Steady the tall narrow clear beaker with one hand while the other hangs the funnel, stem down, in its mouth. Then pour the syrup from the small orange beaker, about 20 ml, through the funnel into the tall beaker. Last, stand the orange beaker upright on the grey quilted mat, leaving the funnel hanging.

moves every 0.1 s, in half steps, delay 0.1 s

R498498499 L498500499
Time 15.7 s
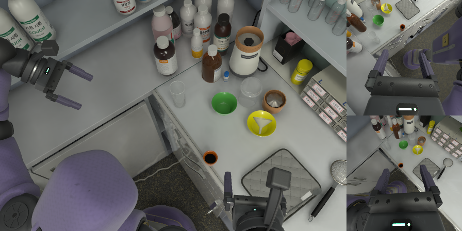C565 R528629279507558581600501491068e527640200 L441638331576563483480498402068e379649313

R498504499 L498504499
R498520499e508522506 L500518497e506526505
R500536497e511542509 L500536497e508546509
R500546497e509550508 L500548500e506554508
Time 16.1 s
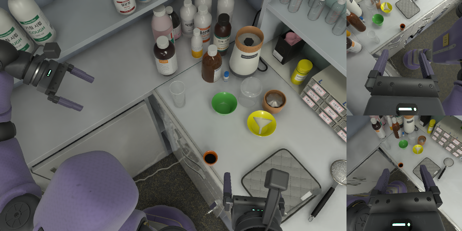C565 R528632279507558581600501491068e528642200 L441641331576563483480498402068e379652313

R498540499e506544508 L498542499e503546505
R497538497e505542510 L498538496e503544505
R498538496e505544510 L497536495e506544508
R498530496e507538511 L498528496e509540511
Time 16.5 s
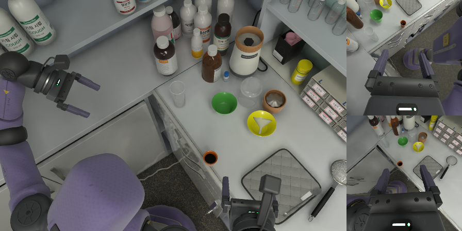C565 R528642279507558581600501491068e529653201 L441651331576563483480497402068e379663314

R498512496e507520511 L498512496e511522509
hold
hold
hold
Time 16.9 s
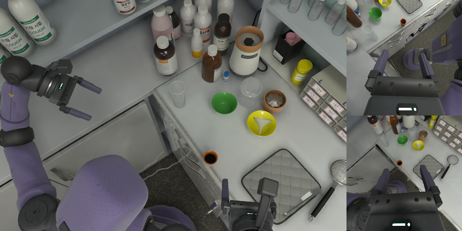C565 R528644279507558581600501491068e530658203 L441653331576563483480498402068e381668316

hold
L512522510501494496500
L526544522503486490500
L537562531504478485500
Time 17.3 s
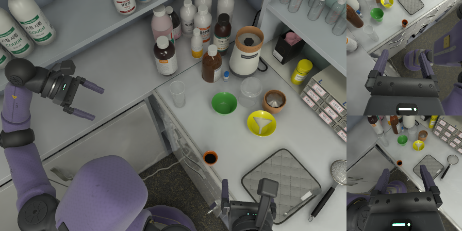C565 R528645279507558581600501491068e530658203 L443657333578561486483499402068e380670316

R498500499500500500462 L544574537504474483500
L549582541504472483500
L550584543504472483500
L550584543504470480500
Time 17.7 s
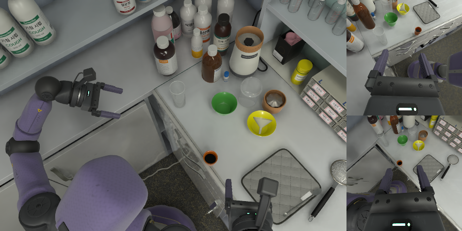C565 R528645279507558581600501491047e530658203 L453673341586552503502502400068e378681313

L549584541504470480500
L548584543506470481500
L548584543506470481500
L548584543506470481500
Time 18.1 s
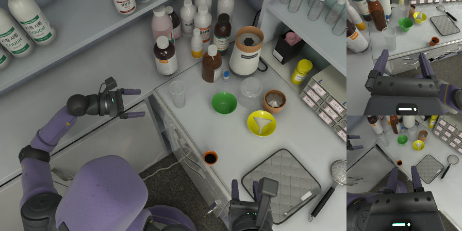C565 R528645279507558581600501491030e530658203 L464692351589538524524504403068e380694309

L548582543506470481500
L546582542506472481500
L543580539506472481500
R497498497 L535568533504476485500
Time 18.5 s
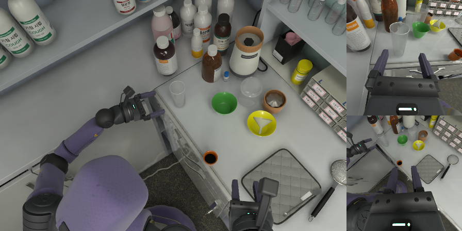C565 R528645279507558581600501491030e530658203 L475710361587524543544502410068e390707305

L526552525502482488500
L512530513501488493500
L503510503
L498500499
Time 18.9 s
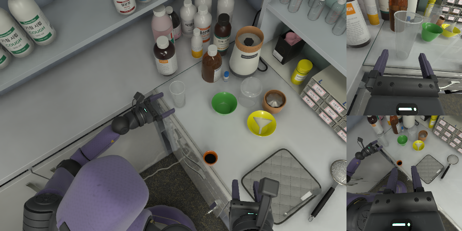C565 R528645279507558581600501491030e530658203 L480719366583517553554500416068e400714302

hold
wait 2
R497498497 L497496497
R495498496
hold
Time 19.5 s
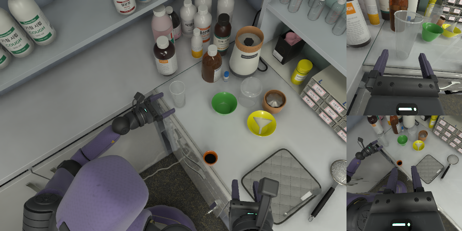C565 R528645279507558581600501491030e530658203 L480719366583517554554500416068e400715302

hold
hold
R498498499
R506496502502502501500
R518492510503504505500e520502517
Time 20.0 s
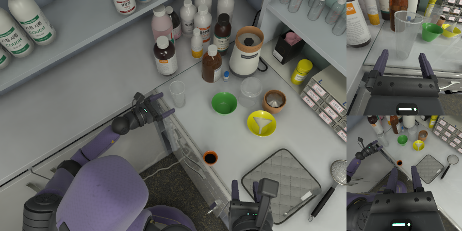C565 R528644279507558581600501491030e530658203 L480719366583517554554500416068e400715301

R536488520505508510500e532504530
R552488531507512514500e539504541 L498498499
R566492543506516518500e545506552
R578500556505520522500e549508565
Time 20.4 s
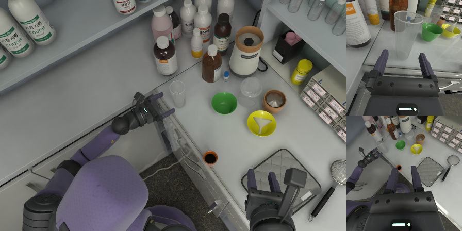C565 R538642284507556583598510484030e536659208 L480719366583517554554500416068e400715302

R588514569499526526500e551512580
R592532583494530529500e547512593
R590552597490534531500e541518603
R583576607484538528500e532522614
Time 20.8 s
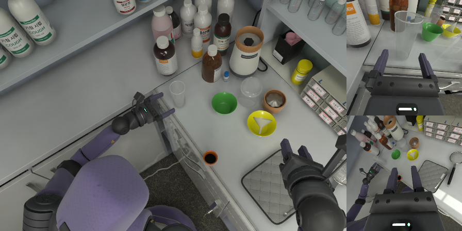C565 R558648301511560579589530466030e546661225 L480719366583517554555500416068e400715301

R570596609475542526500e520528622
R553612605468544520500e509530623
R532624598464542512500
R511626586463540503500
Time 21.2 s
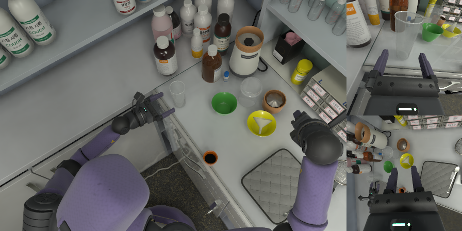C565 R572670325519577561568534435030e551667250 L480719366583517554555500416068e400714301

R497620571461538496500
R486608556462534489500
R477592543467530483500e454532592
R473574532471526478500
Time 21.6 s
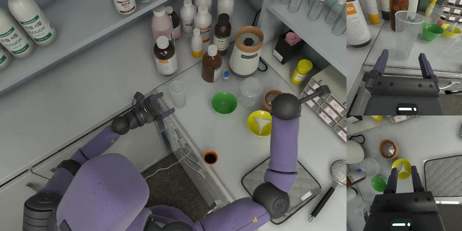C565 R572696341535589529548510413030e545673273 L480719366583517554555500416068e400714301

R471558522476520479500
R474540515481514482500
R479528509487510484500
R485516503492506488500
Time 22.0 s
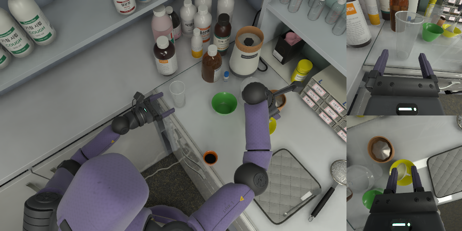C565 R567708346550586509535489407030e536677286 L480719366583517554555500416068e400715301

R490506499
hold
hold
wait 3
R495496493
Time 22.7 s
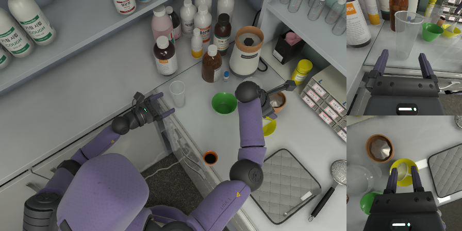C565 R565709347553584506533485407030e534678288 L480719366583517554554500416068e400715301

hold
hold
hold
R498510496 L507500504
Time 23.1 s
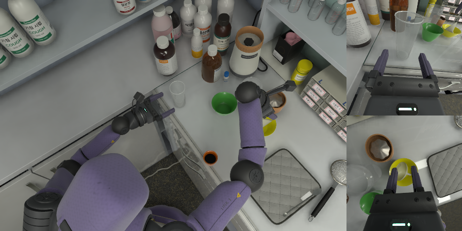C565 R565709347553584506533485407030e534678288 L480719366583517554554500416068e400715301

R501522493 L519502511
R503532490501500498500 L528504516
R505538488501498498496 L534504518502500501496
R503534490 L534504518
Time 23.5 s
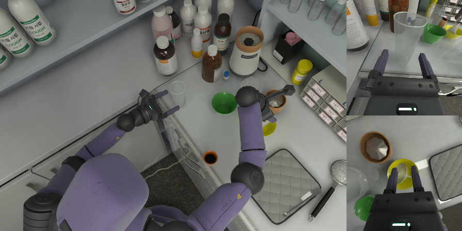C565 R566715346554584506533485407030e535680287 L485720369583517553554500416068e404714304

R502526491 L528504516
R499518492498500499496 L518502510497500500496
R498512493 L512500505499500502496
L506498500500500500496
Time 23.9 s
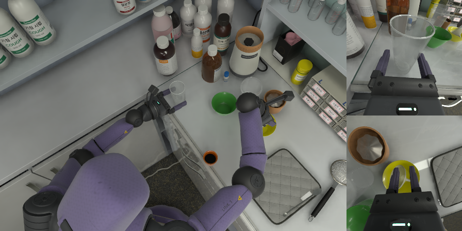C565 R567721345554584506534485407022e535683285 L491722373583518553554500416060e411710308

R498500496
hold
hold
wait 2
R495496496502500501496 L498496493500500500496
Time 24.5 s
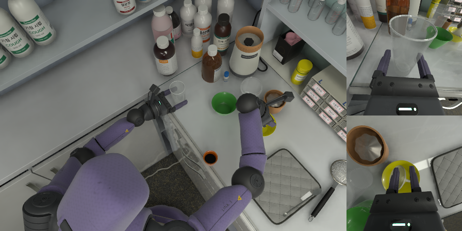C565 R568722345554584506534485407022e535684285 L492722374583518553554500416058e412709309

hold
R498498496501500498496
R498498496500500497496
R497498495500500500496
